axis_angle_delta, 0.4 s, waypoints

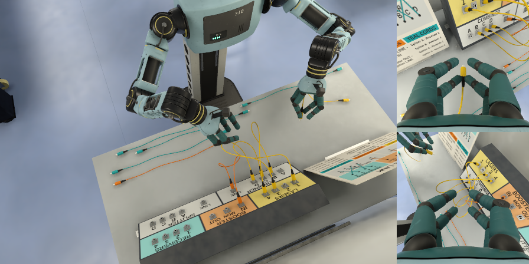R 527 -173 299, 35 61 -71, 87 -50 1, 20, tips 19 -18 131, 19 18 131, -19 18 131, -19 -18 131. L 526 108 227, 49 -29 -82, -47 -88 4, 14, tips 19 15 131, 19 -15 131, -19 -9 129, -19 11 129. Base. Camera 801 -366 1075, -37 12 -92, 37 93 -3

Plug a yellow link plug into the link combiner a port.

right position: 0.0 0.0 0.0; rotation: 0.04 0.63 0.78 0.1; gripper: 2.0; thumb: 0.0 0.1 0.0; index: 0.0 -0.1 0.0; middle: 0.0 0.0 0.0; ring: 0.0 0.0 0.0
left position: 8.3 -4.5 -9.3; rotation: 0.13 0.21 0.97 27.6; gripper: 1.4; thumb: 0.0 0.0 0.0; index: 0.0 0.0 0.0; middle: 0.1 0.6 -0.3; ring: -0.5 -0.7 -0.2
base: 0.0 0.0 0.0
